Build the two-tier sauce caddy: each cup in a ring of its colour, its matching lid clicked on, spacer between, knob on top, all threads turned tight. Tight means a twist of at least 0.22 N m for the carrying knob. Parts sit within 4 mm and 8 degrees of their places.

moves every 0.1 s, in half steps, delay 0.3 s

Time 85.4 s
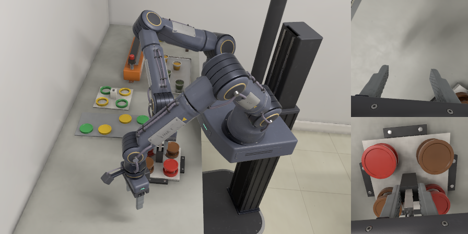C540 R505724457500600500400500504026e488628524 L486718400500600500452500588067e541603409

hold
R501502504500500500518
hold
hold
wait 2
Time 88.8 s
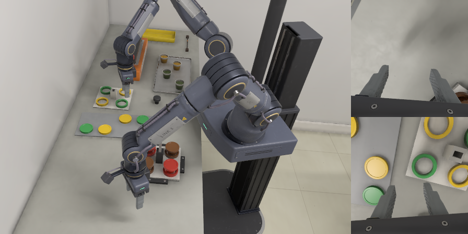C540 R462717539500600500473500596044e501611588 L486718400500600500452500588067e541603409

R454510553500528502500
R469508535500520500500
R485504518
hold
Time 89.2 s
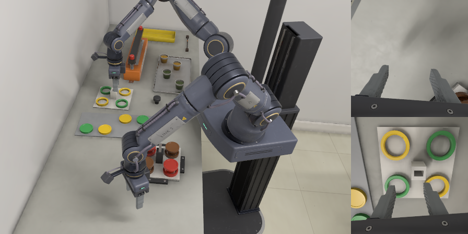C540 R449720553500600500498500600044e500616593 L486718400500600500452500588067e541603409

R502498500
R502496500500500502500
R502498500
hold
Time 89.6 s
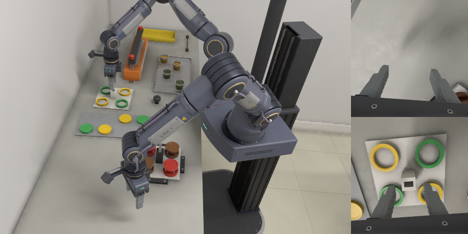C540 R446721556501600500504500600044e499618593 L486718400500600500452500588067e541603409

R502502498
R503514496
R505530497
R504540499
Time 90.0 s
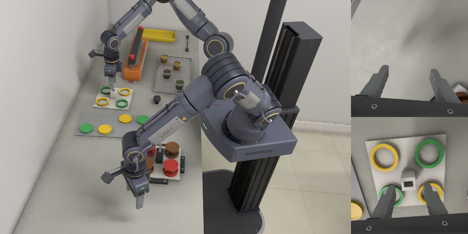C540 R446721557500600500504500600044e500618594 L486718400500600500452500588067e541603409

R504544499
R502538498500502500500
R502530500
R500516502500500500500
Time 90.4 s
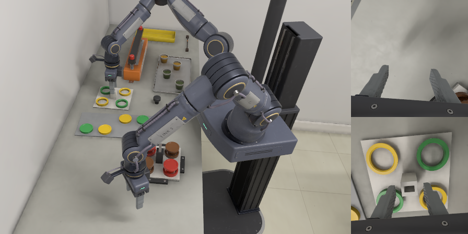C540 R447728556500600500504500600044e497620593 L486718400500600500452500588067e541603409

R502506500
hold
R502498500
hold
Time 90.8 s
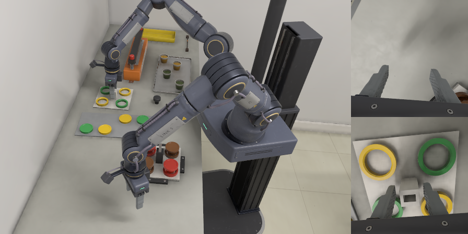C540 R447734556500600500505500600044e495624592 L486718400500600500452500588067e541603409

hold
R502498498
hold
R500498498
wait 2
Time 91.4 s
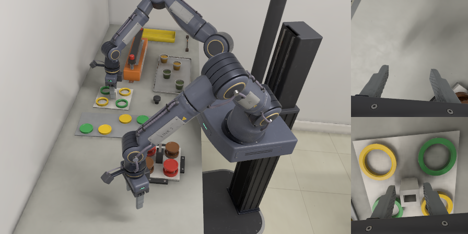C540 R447734556500600500505500600044e495624592 L486718400500600500452500588067e541603409

hold
R502498500500500500474
hold
hold
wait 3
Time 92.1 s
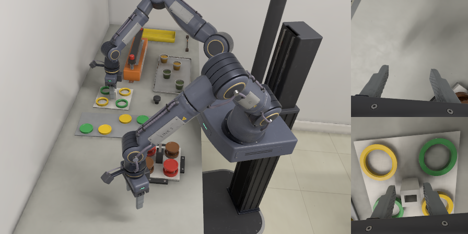C540 R446734556500600500505500600044e495624592 L486718400500600500452500588067e541603409

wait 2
R502488500e503500505
R502468500e511488506
R502438500e519470505
R502410500e530454503
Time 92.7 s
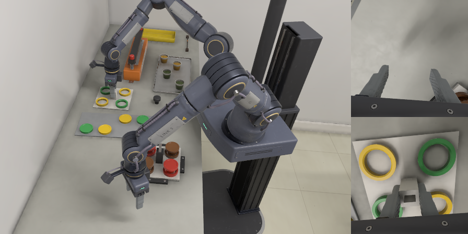C540 R447733556500600500505500600027e495624592 L486718400500600500452500588067e541603409

R503396496e535446500
R505394493e535448496
R514398480e534450490
R525404462e531452483
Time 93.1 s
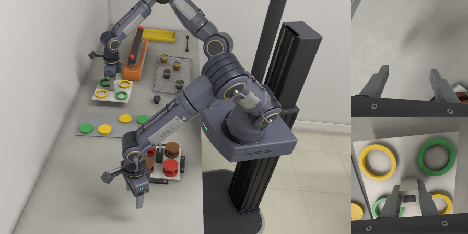C540 R446719556500600500505500600027e499618593 L486718400500600500452500588067e541603409

R537426442e522460478
R546452423e509470471
R552478414e500480467
R557490408e490488464
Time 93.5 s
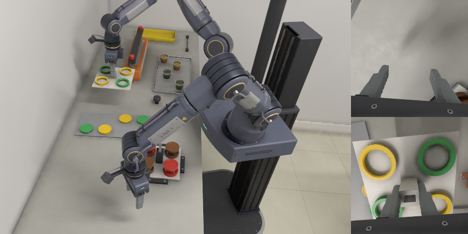C540 R450699550500600500505500600027e507607592 L486718400500600500452500588067e541604409

R557498408
R557500407
R557500408
R557500408
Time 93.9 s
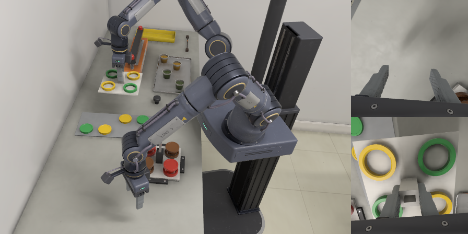C540 R461694531500600500505500600027e508602585 L486718400500600500452500588067e541604409

R557500408e475506449
R555500408
R554500410
R556500410
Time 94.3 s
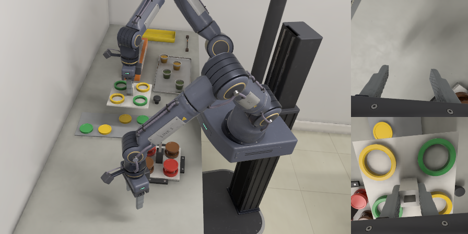C540 R473695511500600500505500600027e505600575 L486718400500600500452500588067e541603409

R557498408
R557498408e483514426
R554500410
R554500410
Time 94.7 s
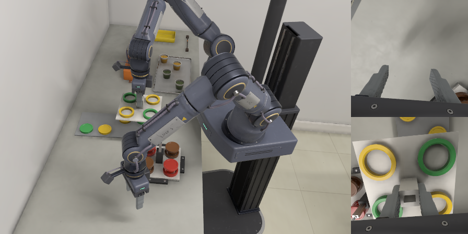C540 R484695492500600500505500600027e500601562 L486718400500600500452500588067e541603409

R557500408
R556500410e502518417
R548498425e502520429
R534498445
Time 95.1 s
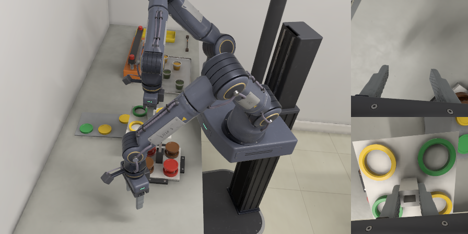C540 R496696472500600500505500600027e498603545 L486718400500600500452500588067e541603409

R522498467
R510498488 L502498502
hold
hold
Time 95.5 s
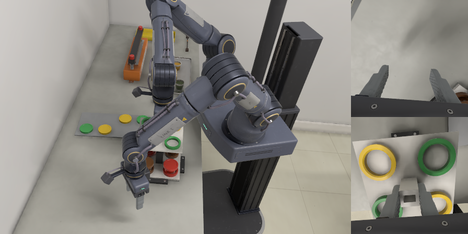C540 R504696457500600500505500600027e499606530 L486718400500600500452500588067e541603409

hold
hold
R501498504
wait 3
R499508506
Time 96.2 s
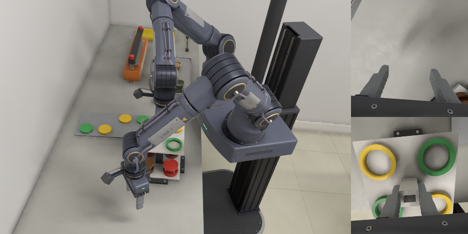C540 R505696456500600500505500600027e500607528 L486718400500600500452500588067e541603409

R499520508
R499522508
R501520504
R502518502
R504518501
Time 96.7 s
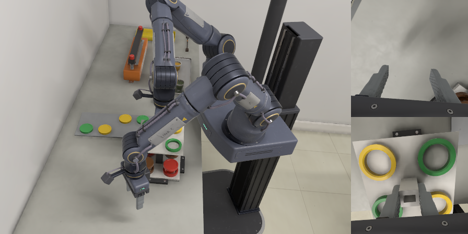C540 R505698457500600500505500600027e499607528 L486718400500600500452500588067e541603409

R502516502
R502514502
R502508502
hold
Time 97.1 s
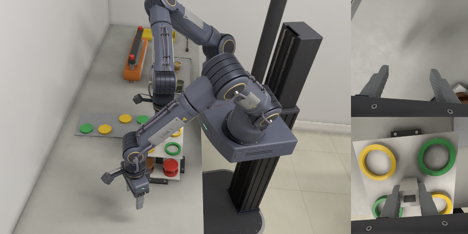C540 R505703457500600500505500600027e498609527 L486718400500600500452500588067e541603409

hold
R502510502
R502524502
R502534502
